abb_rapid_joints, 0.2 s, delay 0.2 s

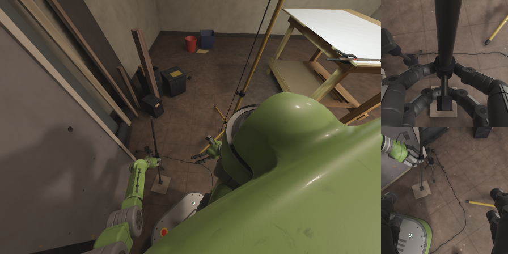R joints 71 -45 27 129 89 -132 66, 286 -305 658, 61 18 -78, 25 -97 -3, 126, tips 18 -74 147, 18 74 147, -18 74 147, -18 -74 147. L joints -25 22 -2 45 38 -45 55, 537 -88 391, 31 -44 -84, -82 -58 0, 19, tips 18 17 145, 18 -18 146, -18 -4 141, -18 5 141. Torso joints 480. Camera 88 -48 1317, 45 -38 -81, -65 -76 0
T_ROB_R: MoveAbsJ [71.1,-45.4,27.3,129.2,89.2,-132.1,66.2], vmax, fine, tool0;
T_ROB_R: g_MoveTo 126.1;
T_ROB_R: Set_thumb [18.4,-73.8,146.7];
T_ROB_R: Set_index [18.4,73.6,146.7];
T_ROB_R: Set_middle [-18.4,73.6,146.7];
T_ROB_R: Set_ring [-18.4,-73.6,146.7];
T_ROB_L: MoveAbsJ [-24.7,22.2,-2.2,44.8,37.6,-44.8,54.9], vmax, fine, tool0;
T_ROB_L: g_MoveTo 19.1;
T_ROB_L: Set_thumb [18.4,17.4,145.3];
T_ROB_L: Set_index [18.4,-17.7,145.5];
T_ROB_L: Set_middle [-18.4,-4.5,140.9];
T_ROB_L: Set_ring [-18.4,5.1,140.9];
Set_torso [480.3];

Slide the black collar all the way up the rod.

T_ROB_R: MoveAbsJ [71.3,-45.5,27.3,129.2,89.3,-132.2,66.1], vmax, fine, tool0;
T_ROB_L: MoveAbsJ [-25.6,15.2,6.0,56.3,35.9,-57.9,66.8], vmax, fine, tool0;
T_ROB_L: g_MoveTo 4.5;
T_ROB_L: Set_thumb [18.4,-13.6,128.0];
T_ROB_L: Set_index [18.4,25.6,118.4];
T_ROB_L: Set_middle [-18.4,23.9,121.6];
T_ROB_L: Set_ring [-18.4,-23.0,121.8];
